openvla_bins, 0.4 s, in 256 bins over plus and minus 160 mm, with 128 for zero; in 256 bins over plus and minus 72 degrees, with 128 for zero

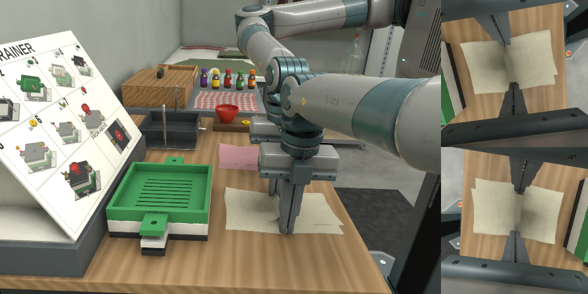R 123 97 737, -3 93 38, -100 -4 0, 2. L 126 150 622, -4 89 46, 100 4 0, 2. Base. Camera 406, 3 -91 -42

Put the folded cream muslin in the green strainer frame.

128 121 125 128 128 128 9 128 120 124 128 128 128 0 128 128 128
